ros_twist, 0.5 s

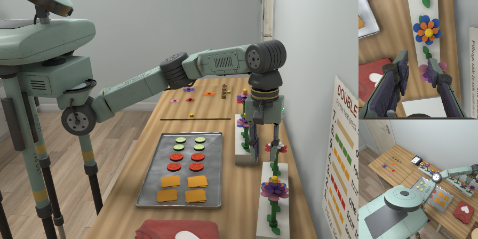R 842 -87 1024, 1 0 -100, 100 -2 1, 31. Base. Camera 971 -901 1479, -37 84 -40, 93 37 -7

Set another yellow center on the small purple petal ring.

twist: {linear: {x: -0.133, y: 0.195, z: -0.029}, angular: {x: 0.01, y: 0.01, z: 0.00}}
gripper: {position: 0.031}
cmd_vel: {linear: {x: 0.000, y: 0.000}, angular: {z: 0.000}}
